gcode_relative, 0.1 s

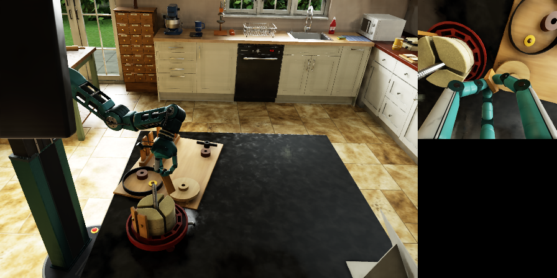R 593 -122 198, -3 -5 -100, 27 96 -6, 5, tips 0 -6 148, 16 9 153, -6 3 149. Base. Camera 977 -1010 952, -19 83 -53, 97 24 2

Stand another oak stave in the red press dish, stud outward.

G91 G1 X-15.7 Y-18.7 Z1.7 A-2.1 B3.4 C0.9 S24.3
